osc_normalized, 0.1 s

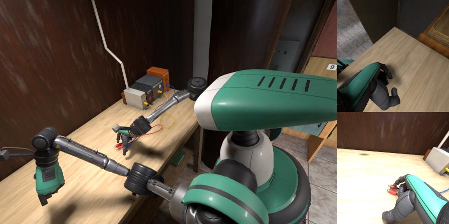R 604 77 42, 19 39 -90, 90 -44 0, 54, tips 15 0 124, 15 94 125, 7 43 74, -10 40 66, -22 39 60. L 638 407 123, 58 17 -79, 77 -44 47, 15, tips 17 -26 107, 17 -68 108, 6 -43 74, -10 -40 66, -21 -39 60. Base. Camera 66 412 678, 46 -65 -61, -84 -53 -6

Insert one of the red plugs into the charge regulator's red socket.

[-0.003, 0.005, -0.007, 0.000, 0.000, -0.007, -0.13, 0.000, 0.000, 0.000, 0.000, 0.000, 0.000, 0.000, 0.000, 0.000, 0.000, 0.000, 0.000, 0.000, 0.000, 0.000, 0.000, 0.000, 0.000, 0.000, 0.000, 0.000, 0.69, 0.000, 0.000, 0.000, 0.000, 0.000, 0.000, 0.000, 0.000, 0.000, 0.000, 0.000, 0.000, 0.000, 0.000, 0.000, 0.000, 0.000, 0.000]
